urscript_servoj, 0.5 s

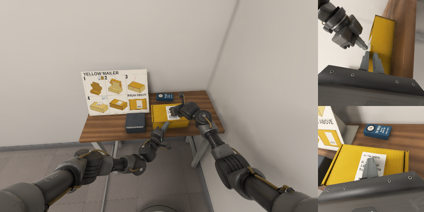R joints 31 3 -19 71 -25 -46 20, 711 -88 90, 67 34 -66, 46 -89 0, 0. L joints 40 6 -107 59 54 -15 -32, 599 -48 69, 86 -51 -3, -2 2 -100, 12. Torso joints 861. Base. Head 0 47. Camera 128 0 737, 68 0 -73, 0 -100 0
servoj([0.5408, 0.0601, -0.3373, 1.2306, -0.4399, -0.8054, 0.3574]) # right
rq_move(255) # right
servoj([0.6897, 0.1038, -1.8761, 1.0268, 0.9461, -0.2603, -0.5583]) # left
rq_move(227) # left
set_torso([0.861])
set_base([0.000, 0.000, 0.0000])
set_head([0.0003, 0.8194])

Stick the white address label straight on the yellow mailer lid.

servoj([0.3992, 0.0932, -0.3321, 1.4567, -0.4653, -0.8947, 0.3997]) # right
servoj([0.6909, 0.1017, -1.8738, 1.0211, 0.9414, -0.2610, -0.5546]) # left
rq_move(225) # left
set_base([0.000, 0.000, 0.0005])
